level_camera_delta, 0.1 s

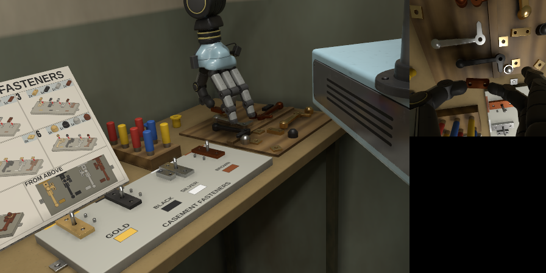R 2 309 1022, 2 100 -2, 61 -2 -79, 37, tips 0 -32 158, 30 95 176, 0 29 160, -30 95 176. Base. Camera 401, -4 35 93, 99 11 0

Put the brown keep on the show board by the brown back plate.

R477500437498492499485t500508497i500500500m500487495r500500500 B500500500
